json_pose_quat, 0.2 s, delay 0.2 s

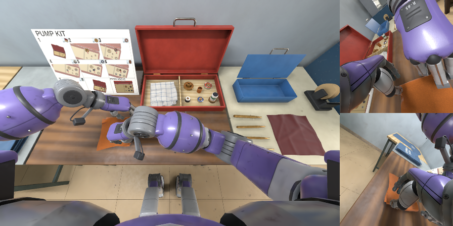R 243 186 865, 0 6 -100, 10 99 6, 24, tips 15 27 125, 23 66 125, 6 67 125, -10 41 66. L 356 198 864, 0 5 -100, -31 95 5, 24, tips 15 -28 124, 23 -66 126, 6 -67 125, -10 -40 66. Base. Head 0 63. Camera 133 0 1333, 45 0 -89, 0 -100 0
{"right": {"position": [0.243, 0.186, 0.865], "rotation": [0.003, -0.051, -0.998, -0.032], "gripper": 0.024, "thumb": [0.015, 0.027, 0.125], "index": [0.023, 0.066, 0.125], "middle": [0.006, 0.067, 0.125], "ring": [-0.010, 0.041, 0.066]}, "left": {"position": [0.356, 0.198, 0.864], "rotation": [0.006, -0.158, 0.987, 0.026], "gripper": 0.024, "thumb": [0.015, -0.028, 0.124], "index": [0.023, -0.066, 0.126], "middle": [0.006, -0.067, 0.125], "ring": [-0.010, -0.040, 0.066]}, "base": [0.000, 0.000, 0.000], "head": [0.001, 1.099]}

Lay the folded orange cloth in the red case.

{"right": {"position": [0.249, 0.189, 0.828], "rotation": [0.003, -0.055, -0.998, -0.023]}, "left": {"position": [0.353, 0.199, 0.828], "rotation": [0.000, -0.161, 0.987, 0.020], "thumb": [0.015, -0.027, 0.124], "index": [0.023, -0.067, 0.126]}}
